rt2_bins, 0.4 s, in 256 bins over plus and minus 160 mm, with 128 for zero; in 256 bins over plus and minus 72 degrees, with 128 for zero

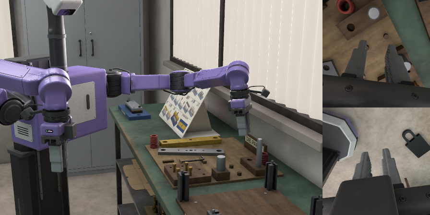R 450 -330 988, 0 0 -100, 50 -87 0, 22. L 638 346 947, 16 3 -99, 21 -98 1, 32. Base. Camera 1289 -966 1404, -60 76 -25, 79 62 0

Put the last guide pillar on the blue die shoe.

0 128 128 128 128 128 128 196 154 141 127 128 127 127 168 128 128 128
